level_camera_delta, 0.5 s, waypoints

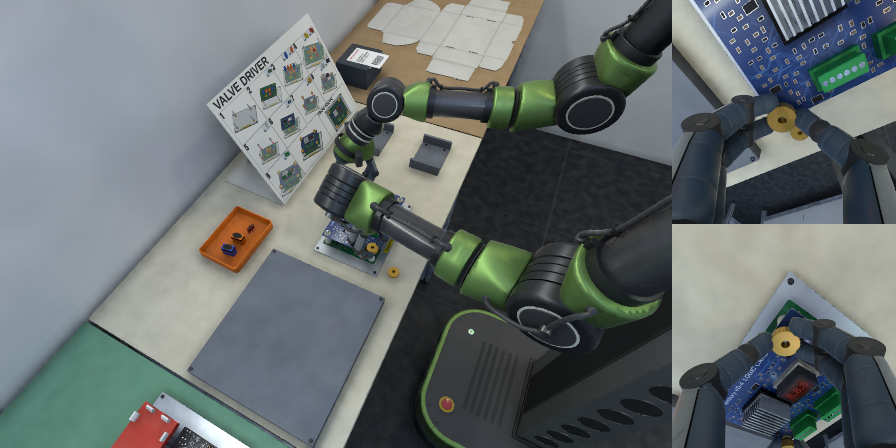R 14 718 635, 2 100 -1, 97 -2 23, 13, tips 0 -17 145, 12 13 146, -12 15 146. L 46 719 455, -2 100 1, 89 1 46, 13, tips 0 16 145, 12 -13 146, -12 -15 146. Base. Camera 766, -4 81 58, 100 5 0

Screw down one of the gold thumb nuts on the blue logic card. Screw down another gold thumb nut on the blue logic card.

R500499500501533503487t500518492i500492496m500487494 L500499498499536498487t500483492i500509497m500511496 B500501500
